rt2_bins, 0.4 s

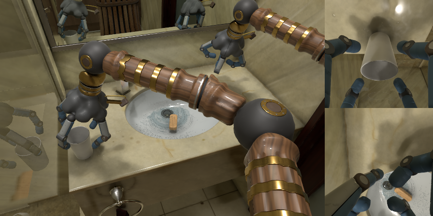R 1000 -230 906, 31 0 -95, -73 64 -24, 15, tips 0 0 179, 34 0 132, 0 34 132, -34 0 132. L 775 384 899, 0 34 -94, -71 -66 -24, 98, tips 0 58 179, 59 0 178, 0 -59 179, -59 0 179. Camera 254 288 1472, 68 -23 -70, -31 -95 2

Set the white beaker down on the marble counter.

0 128 128 128 128 128 128 235 128 128 128 128 128 128 128 128 128 128 128 128 135 84 176 128 128 126 127 128 128 128 128 128 128 128 128 128 128 128 128
